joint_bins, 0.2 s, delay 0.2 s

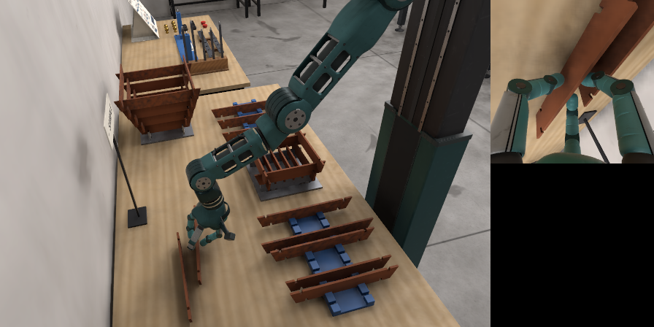R joints -1 35 33 2 -81 9, 574 4 38, 45 -7 -89, 88 -13 46, 27, tips 0 -22 152, 19 11 153, -19 11 153. Torso joints 793. Base. Camera 602 709 851, -20 -76 -62, -96 29 -5

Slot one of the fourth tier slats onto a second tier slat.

128 129 126 128 129 128 20 128 130 128 126 127 128 130 127 128 128 128 128 128
